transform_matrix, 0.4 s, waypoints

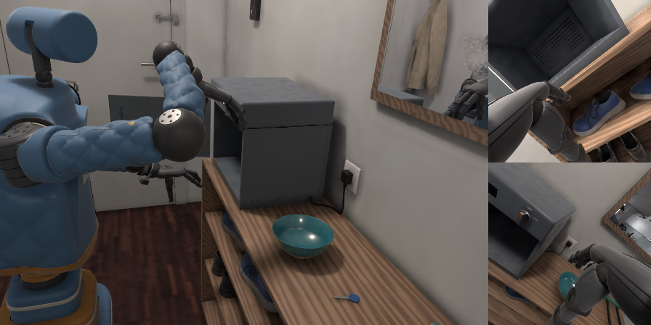R 495 -103 1124, 11 0 -99, 99 0 11, 96, tips 17 -13 122, 29 106 123, 6 107 125, -18 107 121. L 460 235 765, 42 4 -91, -90 -8 -43, 96, tips 17 13 122, 29 -106 123, 6 -107 124, -18 -107 121. Camera 261 -1031 1429, 29 87 -39, 95 -30 5
right matrix: 0.000 0.994 0.111 0.495 1.000 0.000 -0.003 -0.103 -0.003 0.111 -0.994 1.124; gripper: 0.096; thumb: 0.017 -0.013 0.122; index: 0.029 0.106 0.123; middle: 0.006 0.107 0.125; ring: -0.018 0.107 0.121
left matrix: 0.085 -0.902 0.424 0.460 -0.996 -0.076 0.038 0.235 -0.002 -0.425 -0.905 0.765; gripper: 0.096; thumb: 0.017 0.013 0.122; index: 0.029 -0.106 0.123; middle: 0.006 -0.107 0.124; ring: -0.018 -0.107 0.121

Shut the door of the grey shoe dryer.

right matrix: 0.000 0.994 0.105 0.498 1.000 0.000 0.003 -0.103 0.003 0.105 -0.994 1.211
left matrix: 0.068 -0.911 0.406 0.459 -0.998 -0.062 0.027 0.244 0.000 -0.407 -0.913 0.872; ring: -0.018 -0.107 0.122
